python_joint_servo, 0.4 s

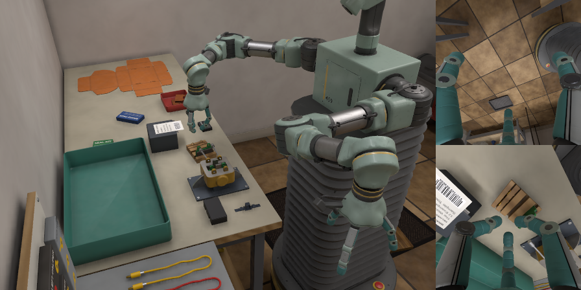R joints 82 61 -81 108 -132 111 89, 485 -337 118, 6 -2 -100, -19 98 -3, 25, tips 0 -20 146, 17 10 146, -18 10 147. L joints 88 -9 69 104 32 142 119, 426 459 217, 0 0 -100, 0 -100 0, 142, tips 0 82 147, 71 -41 147, -71 -41 147. Torso joints 341. Base. Camera 942 894 903, -34 -76 -55, -90 43 -4
right.servo_j([1.438, 1.065, -1.417, 1.879, -2.308, 1.930, 1.559])
right.gripper.move(0.025)
right.move_thumb(0.000, -0.020, 0.146)
right.move_index(0.017, 0.010, 0.146)
right.move_middle(-0.018, 0.010, 0.147)
left.servo_j([1.538, -0.156, 1.207, 1.822, 0.553, 2.484, 2.074])
left.gripper.move(0.142)
left.move_thumb(0.000, 0.082, 0.147)
left.move_index(0.071, -0.041, 0.147)
left.move_middle(-0.071, -0.041, 0.147)
torso.move(0.341)
base.move(0.000, 0.000, 0.000)

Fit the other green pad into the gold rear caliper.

right.servo_j([1.429, 0.924, -1.389, 1.806, -2.305, 2.008, 1.764])
right.gripper.move(0.024)
right.move_middle(-0.018, 0.010, 0.146)
left.servo_j([1.539, -0.157, 1.207, 1.825, 0.552, 2.483, 2.073])
